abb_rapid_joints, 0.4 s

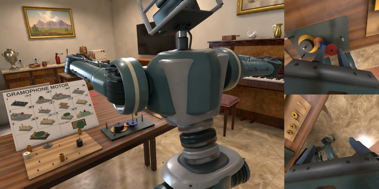R joints 132 99 -117 136 -84 105 -111, 268 -370 975, -1 0 -100, -50 -86 0, 110. L joints 101 20 -107 106 97 -75 64, 396 31 905, 0 0 -100, -34 -94 0, 39. Torso joints 361. Base. Camera -481 416 1272, 86 -42 -28, -46 -89 -6
T_ROB_R: MoveAbsJ [131.6,99.3,-117.2,135.9,-83.6,104.5,-110.8], vmax, fine, tool0;
T_ROB_R: g_MoveTo 110.0;
T_ROB_L: MoveAbsJ [101.4,20.0,-106.8,106.1,96.8,-74.9,63.7], vmax, fine, tool0;
T_ROB_L: g_MoveTo 39.4;
Set_torso [361.0];
Set_base [0.0,0.0,0.0];

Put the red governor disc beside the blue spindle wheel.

T_ROB_L: MoveAbsJ [100.6,20.0,-107.3,106.1,95.8,-74.3,64.0], vmax, fine, tool0;
T_ROB_L: g_MoveTo 35.7;
Set_base [-0.2,0.1,0.0];
